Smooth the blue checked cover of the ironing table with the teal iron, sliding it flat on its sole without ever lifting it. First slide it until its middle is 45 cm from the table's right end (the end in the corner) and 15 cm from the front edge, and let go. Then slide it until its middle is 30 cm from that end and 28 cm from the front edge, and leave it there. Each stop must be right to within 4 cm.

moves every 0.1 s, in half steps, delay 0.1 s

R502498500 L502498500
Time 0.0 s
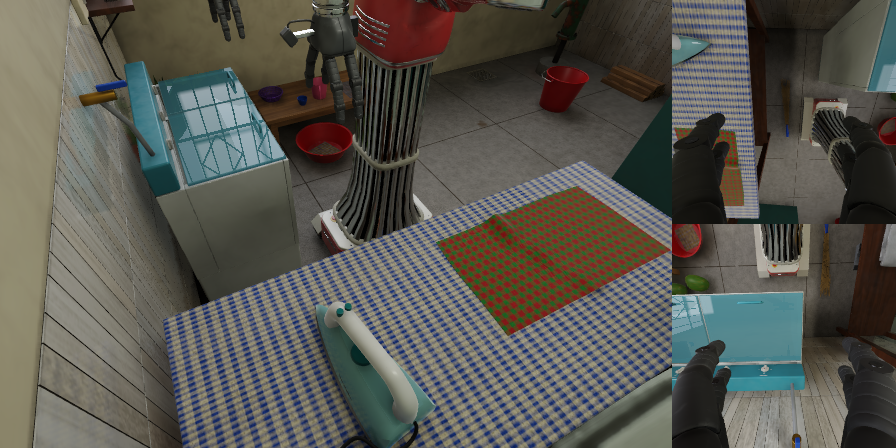C547 R424588511500600500543500410126t518426647i518574647m482574647r482426647e436542591 L496588415500600500457500590126t518574647i518426647m482426647r482574647e576541427

L504500492500496504500t500496500i500504500m500504500r500496500
L509506479502490508500t500493500i500507500m500507500r500492500
R502496502 L514512461501482514500t500490500i500510500m500510500r500490500
L517518447503476520500t500490500i500510500m500510500r500490500
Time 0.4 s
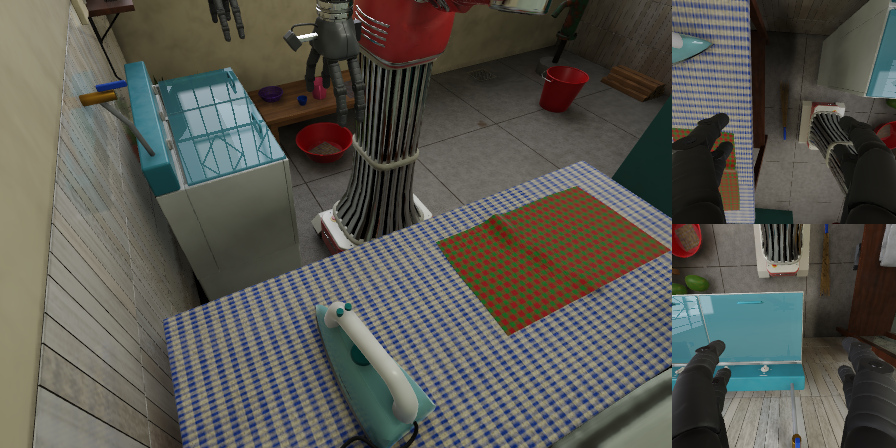C547 R424588511500600500543500410126t518426647i518574647m482574647r482426647e436542591 L497589412496600500453498588121t518569647i518432647m482432647r482568647e578543427

L522520441503472522500t500491500i500511500m500511500r500490500
L522522441503472522500t500493500i500511500m500511500r500489500
L522522441503472522500t500495500i500511500m500511500r500489500
L524522439503470522500t500495500i500511500m500511500r500489500
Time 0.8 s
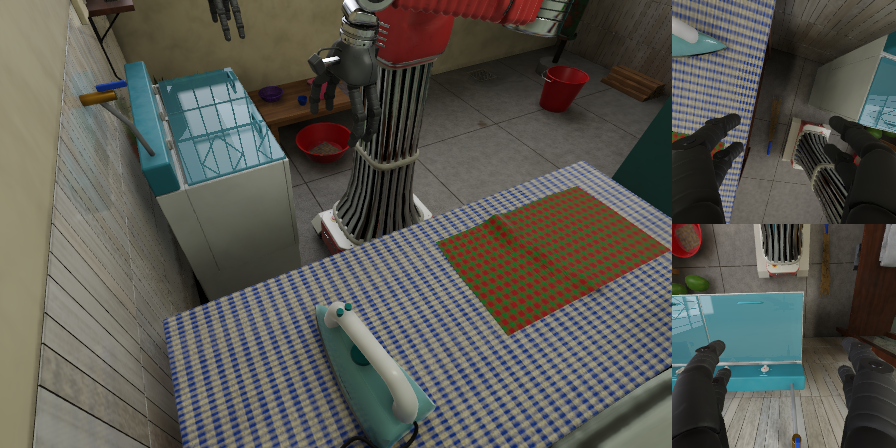C547 R424588511500600500543500410126t518426647i518574647m482574647r482426647e436542591 L500594399480598500437487577096t518557647i518445647m482445647r482555647e586551427

L524520439501470524500t500494500i500511500m500511500r500489500
L524520439501472524500t500493500i500511500m500511500r500489500
L524520441503472522500t500492500i500511500m500511500r500488500
L524522441503472522500t500491500i500512500m500512500r500488500
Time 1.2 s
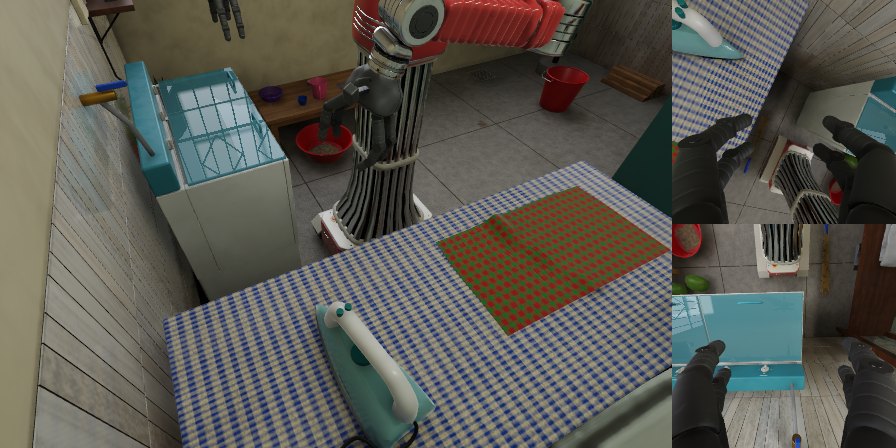C547 R425588511500600500543500410126t518426647i518574647m482574647r482426647e436542591 L505599386464593496426474561076t518550647i518458647m482458647r482542647e595559428

L522522441503470522500t500491500i500505500m500505500r500495500
L522520441501470522500t500491500i500505500m500505500r500495500
L524520441501472522500t500491500i500503500m500503500
L524520441503472524500t500495500
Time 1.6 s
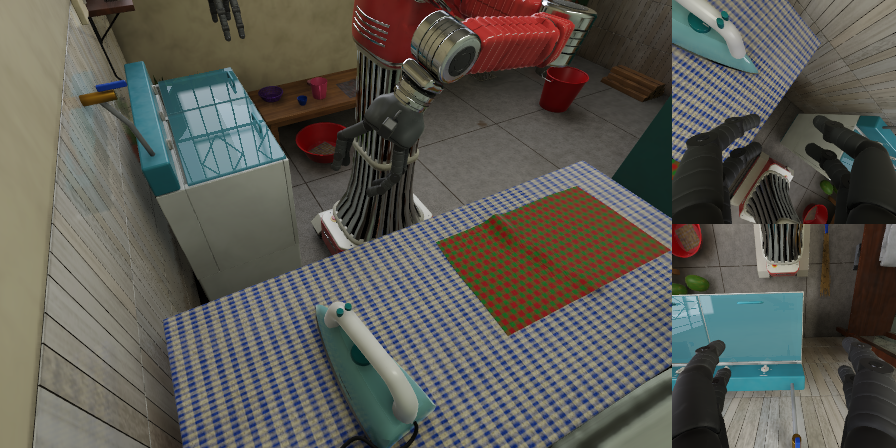C547 R424588511500600500543500410126t518426647i518574647m482574647r482426647e436542591 L509604373451587489419460544057t518539647i518466647m482466647r482534647e600565430

L522522441503472524500t500495500
L522522441503472522500t500496499i500507499m500507499r500493499
L522522441501470522500t500488498i500517496m500517496r500483496
L521522443501472522500t500497499i500503499m500503499r500497499
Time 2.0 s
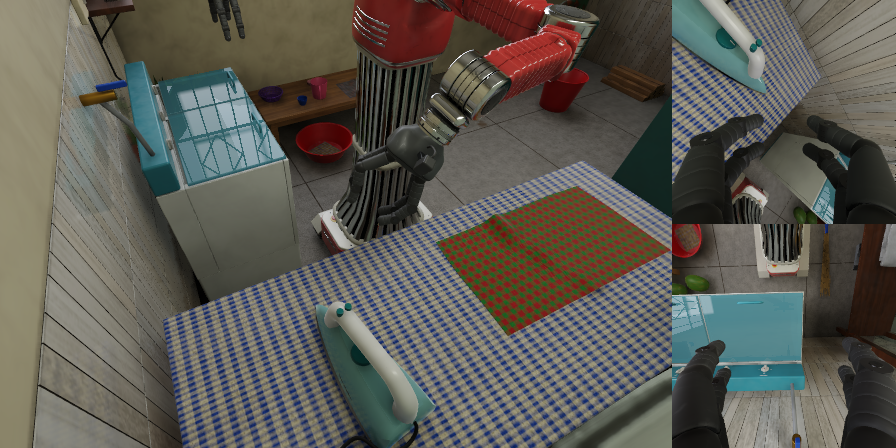C547 R424588511500600500543500410126t518426647i518574647m482574647r482426647e436542591 L513609359440578479420445526045t518532646i518471646m482471646r482529646e604568431

L519522443503472524500t500502501i500494501m500494501r500506501
L519522443503472522500t500505501i500490502m500490502r500510502
L518522441503472522500
L516522441503470522500
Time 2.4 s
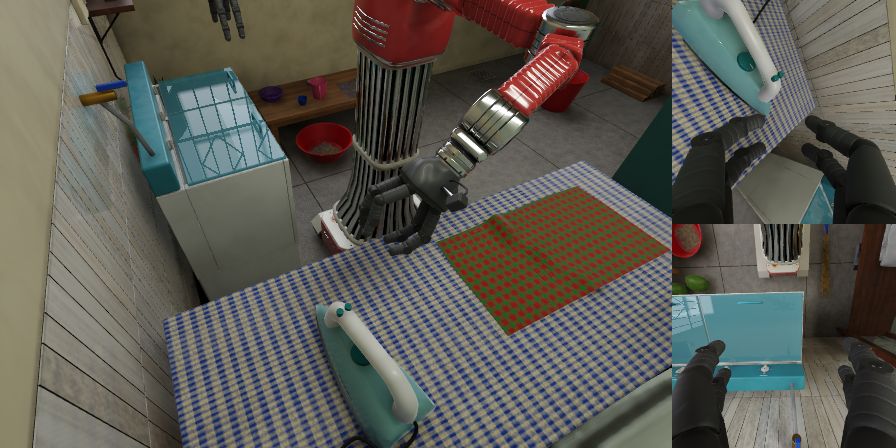C547 R425588511500600500543500410126t518426647i518574647m482574647r482426647e436542591 L516613348434569469426434510044t518531647i518471646m482471646r482529646e605569432

L516522441503470522500
L513524443501472522500
L511524443501472522500
L509522444503472522500e459494486
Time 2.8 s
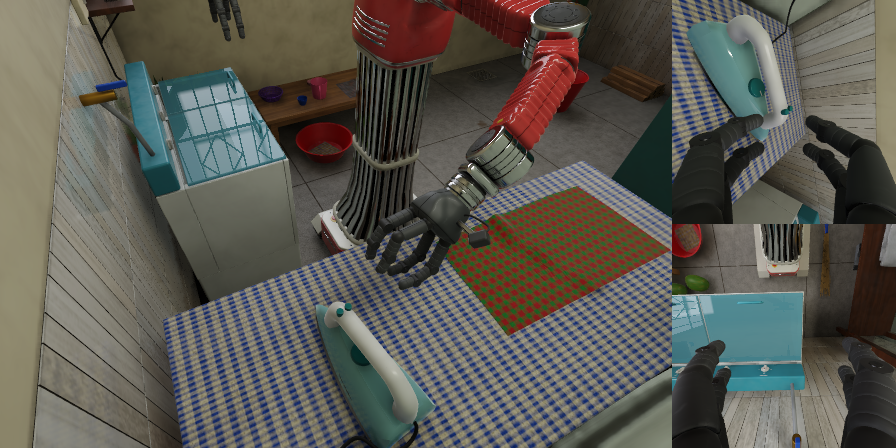C547 R424588511500600500543500410126t518426647i518574647m482574647r482426647e436542591 L519619335432558456438422494047t518531647i518469647m482469647r482531647e601567430

Re498504500 L505522448503474520500e457506485
L499522454501476518500e455514489
L494522460501478516500
L492524467501482514500
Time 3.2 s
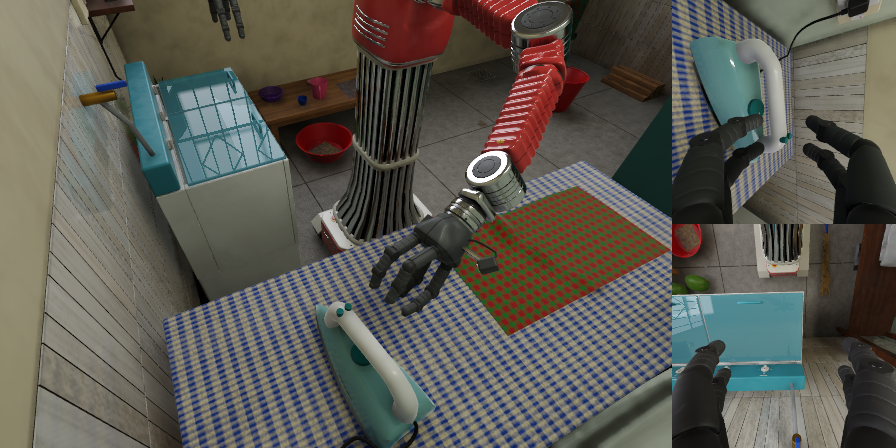C547 R424587511500600500543500410126t518426647i518574647m482574647r482426647e436542591 L520622323433549444452414483047t518531647i518469647m482469647r482531647e593567427

L493516484502490508500
hold
hold
L502496502
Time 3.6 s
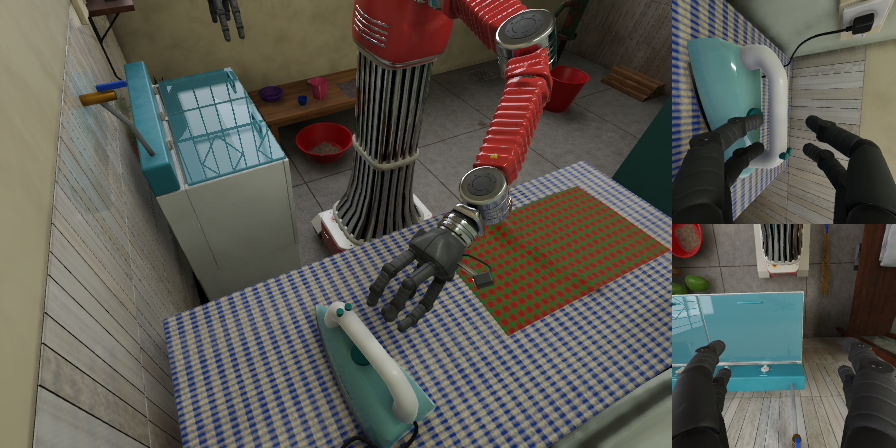C547 R424588511500600500543500410126t518426647i518574647m482574647r482426647e436542591 L519626319435546440457412479047t518531647i518469647m482469647r482531647e587570426

hold
hold
hold
hold
